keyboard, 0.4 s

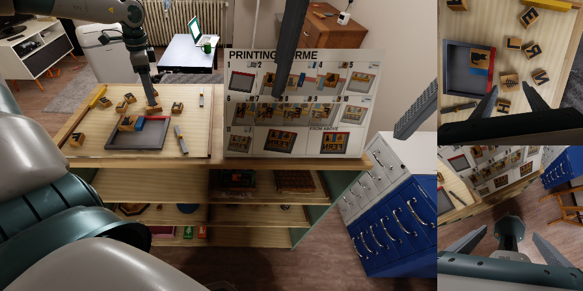R 138 137 195, 0 100 0, 83 0 -56, 128. L -244 402 621, 0 100 0, -29 0 96, 68. Base. Camera 470, 0 73 68, 100 0 0

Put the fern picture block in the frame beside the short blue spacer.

L> f23 w1
